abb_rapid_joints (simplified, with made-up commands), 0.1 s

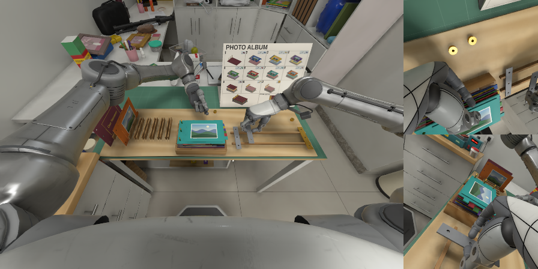R joints 44 74 -46 126 112 -57 -37, 471 -206 73, -12 13 -98, 2 99 13, 6, tips 17 35 122, 19 66 124, 7 48 69, -11 46 62. L joints 81 26 -98 47 -32 95 -132, 559 -23 108, -92 -40 -3, -6 6 100, 2, tips 17 -38 133, 17 -65 134, 7 -48 68, -11 -46 61. Torso joints 621. Base. Head 0 55. Camera 129 -3 540, 57 0 -82, 0 -100 0
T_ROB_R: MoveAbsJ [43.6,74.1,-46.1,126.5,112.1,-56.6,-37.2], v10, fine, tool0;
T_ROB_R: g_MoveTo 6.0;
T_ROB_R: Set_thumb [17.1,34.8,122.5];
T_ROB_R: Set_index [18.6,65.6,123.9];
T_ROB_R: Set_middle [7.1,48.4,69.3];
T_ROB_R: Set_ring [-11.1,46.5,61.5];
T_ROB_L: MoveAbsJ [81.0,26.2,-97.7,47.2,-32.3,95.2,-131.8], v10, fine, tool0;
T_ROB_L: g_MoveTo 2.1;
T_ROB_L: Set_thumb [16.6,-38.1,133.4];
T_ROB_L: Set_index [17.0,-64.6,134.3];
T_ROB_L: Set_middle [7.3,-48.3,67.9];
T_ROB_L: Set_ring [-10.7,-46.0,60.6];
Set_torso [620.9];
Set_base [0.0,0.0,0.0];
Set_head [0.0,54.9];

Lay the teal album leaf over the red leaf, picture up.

T_ROB_R: MoveAbsJ [49.9,73.6,-45.3,129.2,113.6,-57.8,-29.7], v300, fine, tool0;
T_ROB_R: g_MoveTo 0.0;
T_ROB_R: Set_thumb [17.1,39.1,121.2];
T_ROB_R: Set_index [19.7,58.9,120.8];
T_ROB_R: Set_middle [7.1,48.4,70.3];
T_ROB_R: Set_ring [-11.1,45.5,62.5];
T_ROB_L: MoveAbsJ [87.7,34.7,-99.5,59.0,-34.1,86.7,-121.0], v500, fine, tool0;
T_ROB_L: g_MoveTo 3.3;
T_ROB_L: Set_thumb [15.9,-36.2,133.6];
T_ROB_L: Set_index [17.1,-64.8,135.2];
T_ROB_L: Set_middle [7.3,-47.3,75.9];
T_ROB_L: Set_ring [-10.7,-45.0,67.6];
Set_torso [619.9];
Set_base [0.1,0.0,0.0];
